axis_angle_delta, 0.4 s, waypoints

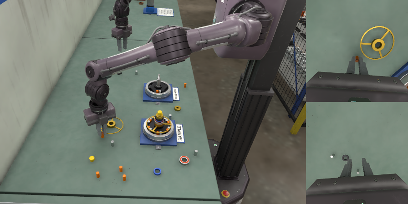R 567 -262 123, 0 0 -100, -62 -79 0, 29. L 576 300 31, 0 1 -100, -85 -52 0, 10. Base. Camera 377 1003 762, 0 -78 -62, -100 -4 5

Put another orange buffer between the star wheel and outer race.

right position: 0.0 0.0 0.0
left position: -3.1 -5.1 3.1; gripper: 0.7
base: 0.0 0.0 0.0
